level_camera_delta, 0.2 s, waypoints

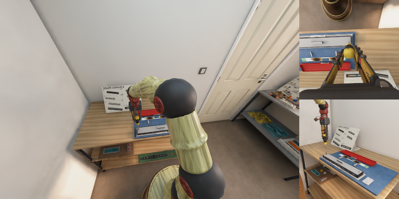R -102 674 509, 0 100 0, -99 0 -14, 30. Camera 900, 0 67 74, 100 0 0

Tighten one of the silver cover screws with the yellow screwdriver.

R498500500500444500470
